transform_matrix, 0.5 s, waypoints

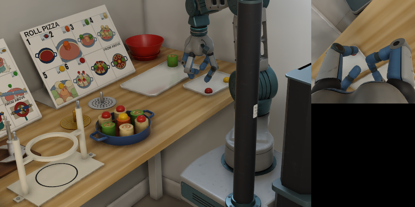R 468 -208 83, 0 0 -100, 97 24 0, 42, tips 0 -30 157, 21 0 125, 0 31 158, -21 0 125. Camera -734 980 812, 70 -57 -44, -65 -76 -5
matrix: -0.244 0.970 0.003 0.468 0.970 0.244 -0.001 -0.208 -0.001 0.003 -1.000 0.083; gripper: 0.042; thumb: 0.000 -0.030 0.157; index: 0.021 0.000 0.125; middle: 0.000 0.031 0.158; ring: -0.021 0.000 0.125

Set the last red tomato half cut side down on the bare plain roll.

matrix: -0.196 0.981 0.000 0.462 0.981 0.196 -0.005 -0.251 -0.005 0.000 -1.000 0.073; middle: 0.000 0.032 0.158
